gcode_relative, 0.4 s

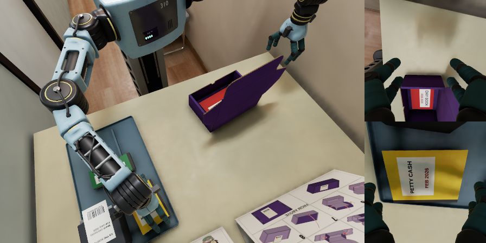R 594 -380 52, -1 0 -100, -100 6 1, 112, tips 19 -83 121, 19 82 122, -19 83 121, -19 -82 121. L 474 342 180, 0 1 -100, 100 -7 0, 80, tips 19 48 131, 19 -48 131, -19 -48 131, -19 48 131. Base. Camera 716 -313 706, -40 26 -88, 60 80 -3

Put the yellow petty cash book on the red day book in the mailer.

T1 G91 G1 X-0.2 Y-0.4 Z-23.8
